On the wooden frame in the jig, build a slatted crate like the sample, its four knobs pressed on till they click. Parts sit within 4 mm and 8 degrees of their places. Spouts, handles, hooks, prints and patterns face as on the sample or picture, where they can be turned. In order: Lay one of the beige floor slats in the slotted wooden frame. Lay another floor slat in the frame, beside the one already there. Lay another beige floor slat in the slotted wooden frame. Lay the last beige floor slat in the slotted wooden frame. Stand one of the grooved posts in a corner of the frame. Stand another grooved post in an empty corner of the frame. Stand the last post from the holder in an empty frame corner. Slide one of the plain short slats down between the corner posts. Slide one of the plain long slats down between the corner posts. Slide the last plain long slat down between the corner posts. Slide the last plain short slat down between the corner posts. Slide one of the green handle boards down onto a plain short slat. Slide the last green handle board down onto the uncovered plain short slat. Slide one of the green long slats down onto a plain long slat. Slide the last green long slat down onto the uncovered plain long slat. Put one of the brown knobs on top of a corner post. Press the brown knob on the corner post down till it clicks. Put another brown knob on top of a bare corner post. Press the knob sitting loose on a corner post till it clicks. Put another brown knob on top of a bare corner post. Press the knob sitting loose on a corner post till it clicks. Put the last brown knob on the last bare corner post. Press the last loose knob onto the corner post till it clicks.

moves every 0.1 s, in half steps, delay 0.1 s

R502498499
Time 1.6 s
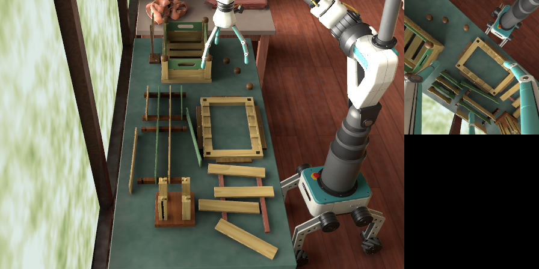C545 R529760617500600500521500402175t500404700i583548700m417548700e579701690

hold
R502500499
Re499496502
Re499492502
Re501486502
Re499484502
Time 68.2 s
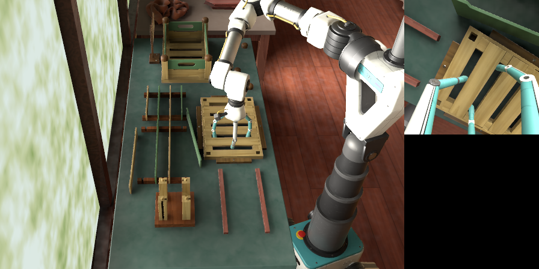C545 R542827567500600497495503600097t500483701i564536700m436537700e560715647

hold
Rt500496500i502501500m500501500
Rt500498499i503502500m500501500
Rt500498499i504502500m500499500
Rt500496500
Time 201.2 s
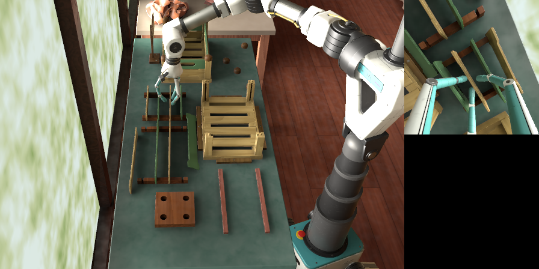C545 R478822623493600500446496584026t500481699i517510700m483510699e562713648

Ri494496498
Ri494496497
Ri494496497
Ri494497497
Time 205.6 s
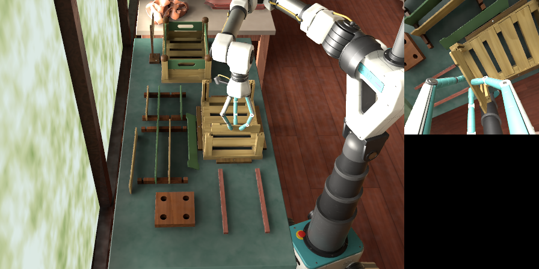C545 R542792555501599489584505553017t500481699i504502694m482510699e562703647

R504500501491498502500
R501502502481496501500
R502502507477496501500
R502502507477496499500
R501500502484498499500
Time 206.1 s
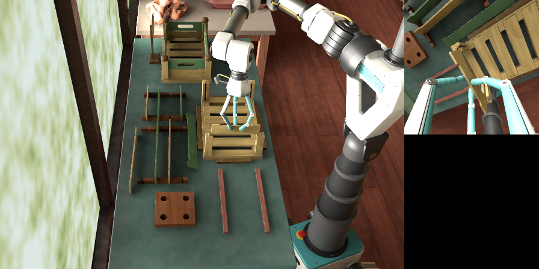C545 R542792555501598482584509554017t500481699i504502694m482510699e567706652

R500500500489498501500
R502502499
R505504497
R505508497
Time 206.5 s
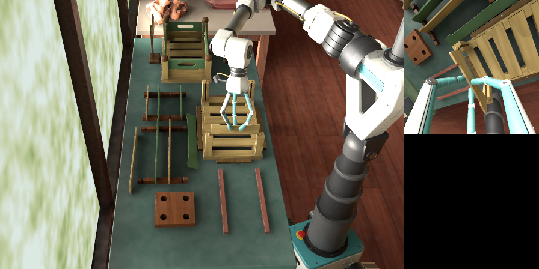C545 R542793555501597474583514554017t500481699i504502694m482510699e572708656

R502508499
R502510499
R502510499
R502508499500500500500
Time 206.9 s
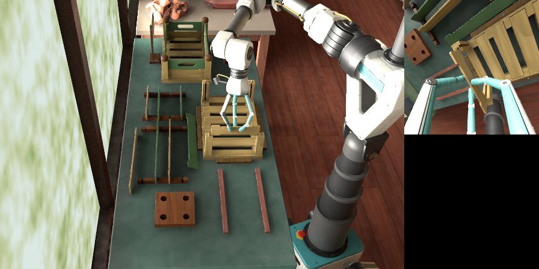C545 R542795555501597474583514554017t500481699i504502694m482510699e572709656

hold
hold
hold
R502514499
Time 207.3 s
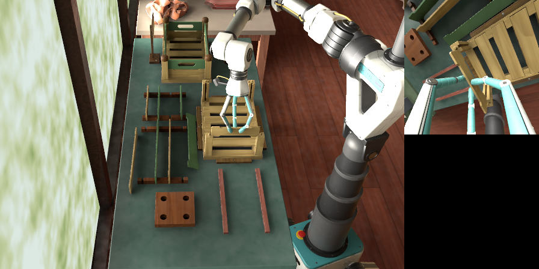C545 R542796555501597474583514554017t500481699i504502694m482510699e572709656

R502536499
R502562499
R502578499
R502586499
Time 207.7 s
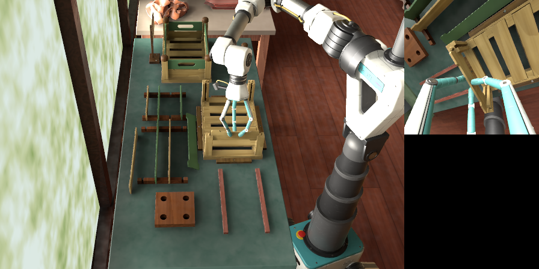C545 R542804555501597474583514554017t500481699i504502694m482510699e570710654

R502584499
R504568499
R504550499
R504526499
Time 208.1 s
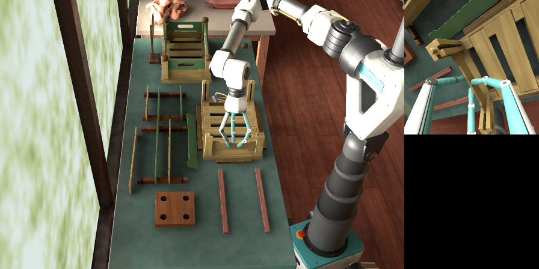C545 R542816555501597474583514554017t500481699i504502694m482510699e567712652

hold
hold
hold
R503498497i497499499
R504496495i499500500m501500500
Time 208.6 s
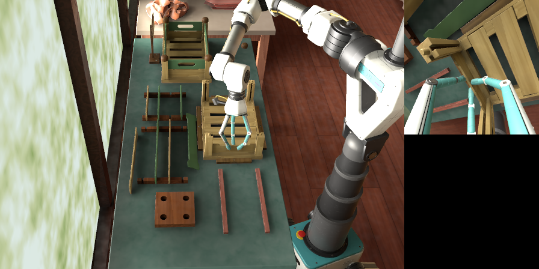C545 R542819555501597474583514554017t500481699i504502694m482510699e566713651

Rt500499500i501500500m499500500
Ri500500499
Ri499500500
Rt500501500m501500500
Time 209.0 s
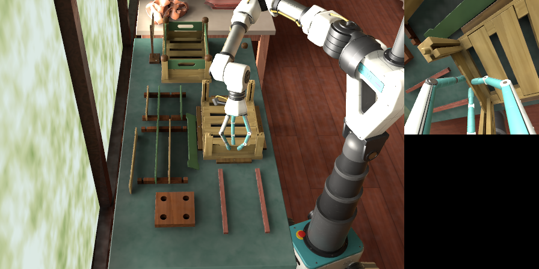C545 R542818555501597474583514554019t500480699i505503694m481510699e566713651

hold
Rm502499500
hold
Ri498499499
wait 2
Rt500497500i501501499m497502500
Ri502501499
hold
Ri505502501
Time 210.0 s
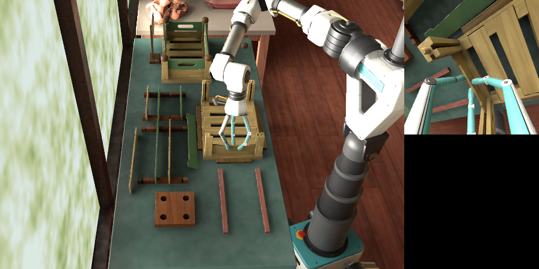C545 R542818555501597474583514554022t500478699i506504693m480510700e566713651

Ri509505504
Ri510506505
Ri508505504
Ri505503502
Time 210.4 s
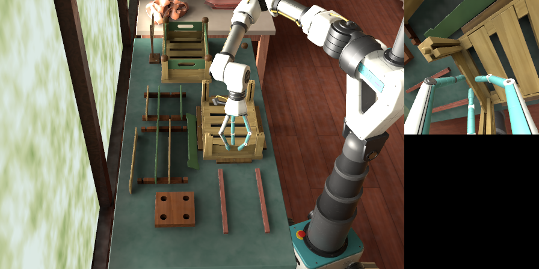C545 R542818555501597474583514554030t500478700i516509698m480511700e566713651

hold
hold
R502488499t500501499i499500500m502500499
R502476499t500506499i494496499m508497498
R502458499t500502500i499499500m502500500
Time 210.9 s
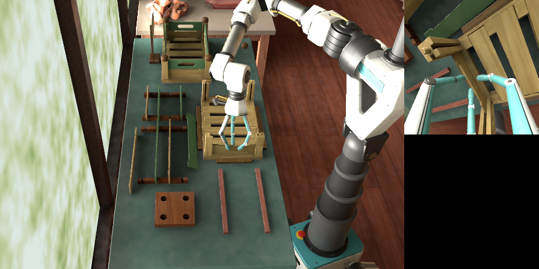C545 R542818555501597474583514554032t500478699i519511699m480511699e566713651

R502444499t500501500i499499500m502499500
R492420498502502501500t500505499i494496499m506496499
R478402498504508501500t500500501i500500501m500500501
R445396496506516502500t500499501m498501501
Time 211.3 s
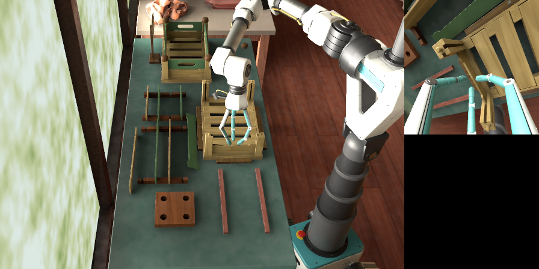C545 R541808555501597474583514554018t500484698i513507698m487508698e569711653

R412404495510524501500
R381428494514530502500e452462459
R363452490516536503500
R354478492518538503500
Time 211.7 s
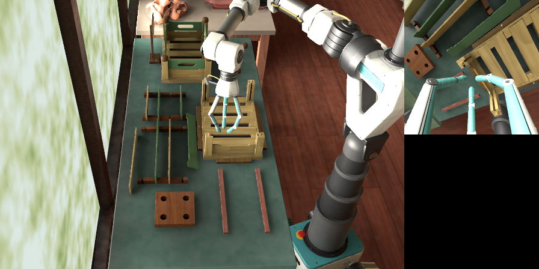C545 R526793555497598480590512543025t500481700i516509700m483510700e562705647

R352496491518540501500
R352518491518540501500
R357536491516538501500
R375558494515534500500e434510407
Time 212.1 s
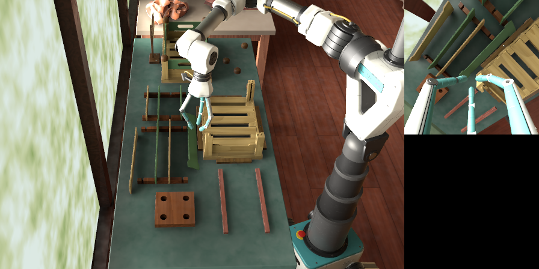C545 R501794554494599491597508522025t500481700i516509700m483510700e549702632

R397576496512528502500e444518414
R428584497510520501500
R457582498506512502500
R480564498
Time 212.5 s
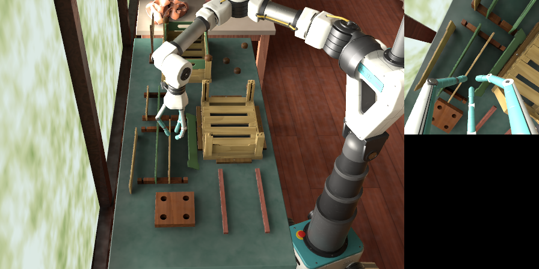C545 R484804554494600499599506508025t500481700i516509700m483510700e542704621

R494546500
R500524500
hold
hold
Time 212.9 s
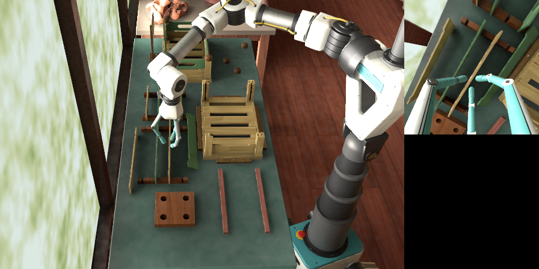C545 R481814554494600500600506506025t500481700i516509700m483510700e539708618

hold
hold
R502498499
R502504499
R502512499500502500500
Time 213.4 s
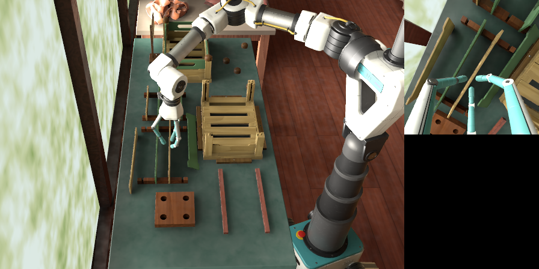C545 R481814554493600500600507506025t500481700i516509700m483510700e539708618

R502524499
R502532499
R504532499
R504526501
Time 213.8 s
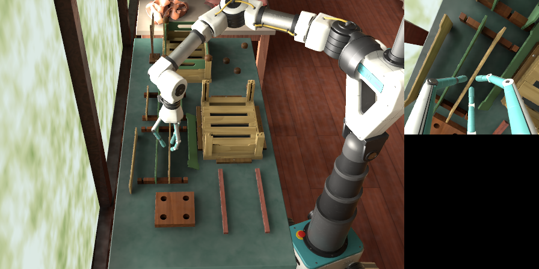C545 R481820554494600500600506505025t500481700i516509700m483510700e539711617

R502516501499500502500
R502506499
hold
hold
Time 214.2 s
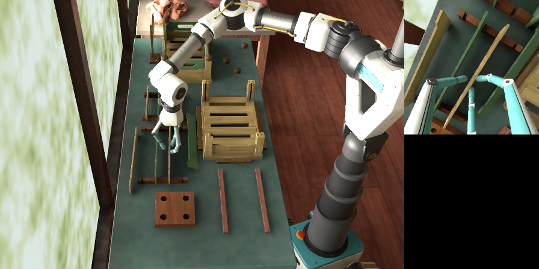C545 R481822554493600500600507505025t500481700i516509700m483510700e539712617

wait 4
R504496499
hold
hold
hold
Rt500503501
Rt500507499
Rt500507498
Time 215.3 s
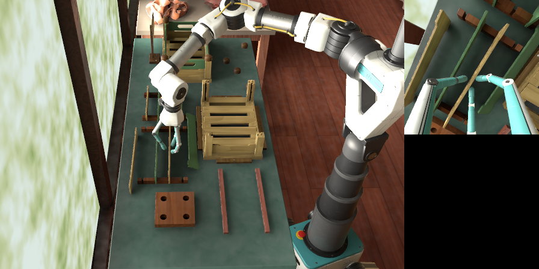C545 R481822554493600500600507505025t500481700i516509700m483510700e539712617

Rt500508498
Rt500506498
Rt500505499
Rt500506499
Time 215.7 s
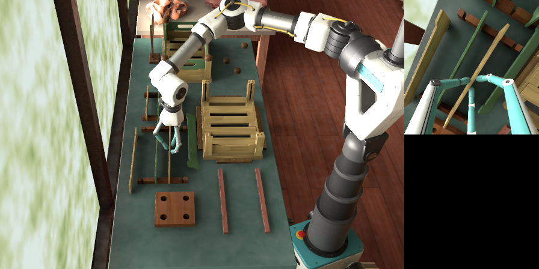C545 R481822554493600500600507505018t500492697i516509700m483510700e539712617

Rt500505499
Rt500505499
Rt500504499m500499500
hold
